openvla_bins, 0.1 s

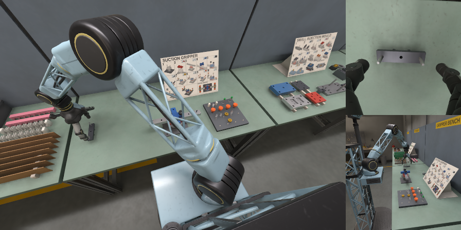R -516 66 793, 0 59 81, -25 -78 57, 131, tips 0 -79 175, 30 124 157, 0 76 178, -30 125 157. Base. Head -17 54. Camera 755, 0 -59 -81

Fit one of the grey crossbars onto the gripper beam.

128 131 132 128 128 128 221 128 128 128 128 128 128 128 128 128 128 128 128 128 128 128 128 128
